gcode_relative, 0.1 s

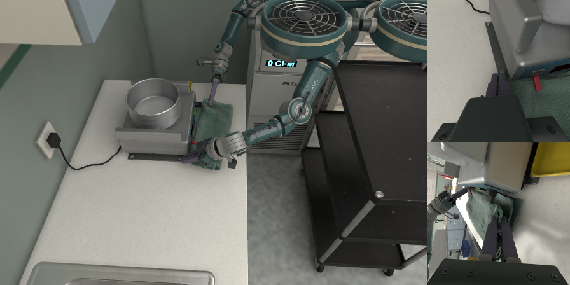R 399 207 942, 18 85 -50, 14 -53 -84, 6. L 470 473 932, 72 -17 -67, -17 -98 7, 3. Camera 338 1072 1796, 4 -62 -79, -100 -5 0

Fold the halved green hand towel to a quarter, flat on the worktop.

T1 G91 G1 X0.0 Y0.0 Z0.0 A0.0 B0.0 C0.0 S6.9
T2 G91 G1 X-2.4 Y-0.5 Z0.2 A0.0 B0.0 C0.0 S5.6
